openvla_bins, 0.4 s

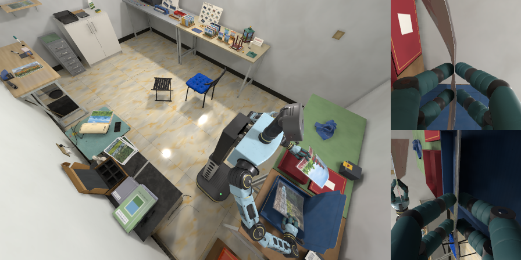R 649 600 959, 53 -38 76, -31 75 58, 0, tips 18 -7 132, 19 9 133, -19 7 133, -19 -9 132. L 874 221 1088, 75 60 -29, 6 -50 -87, 0, tips 19 6 133, 19 -9 132, -19 -9 132, -19 5 132. Base. Camera 1224, 4 -51 -86

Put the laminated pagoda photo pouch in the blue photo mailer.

122 146 146 107 113 135 0 128 128 128 128 128 128 128 128 128 128 128 128 128 128 128 128 128 128 0 128 128 128 128 128 128 128 128 128 128 128 128 128 128 128
